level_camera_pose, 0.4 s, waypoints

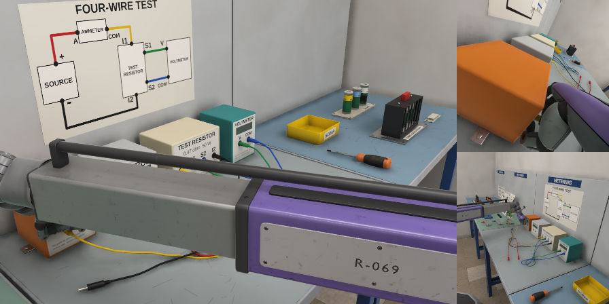R -335 481 706, -19 96 18, 68 -1 73, 8, tips 18 29 104, 18 67 105, 7 36 86, -8 31 77, -18 32 68. Base. Camera 532, 0 40 92, 100 0 0
R416620426481596518568499573008t500500500i500500500m500500500r500500500l500500500 B500500500

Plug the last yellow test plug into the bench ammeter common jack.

R424621420487599511565500576007i499500500r500500501l500500503
